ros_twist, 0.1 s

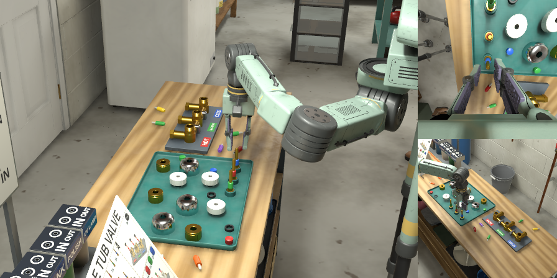R 581 55 97, 0 0 -100, 98 21 0, 28. Camera 205 1430 869, 28 -84 -47, -95 -32 1

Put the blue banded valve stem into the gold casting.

twist: {linear: {x: 0.001, y: 0.000, z: -0.132}, angular: {x: 0.00, y: 0.00, z: 0.00}}
gripper: {position: 0.028}
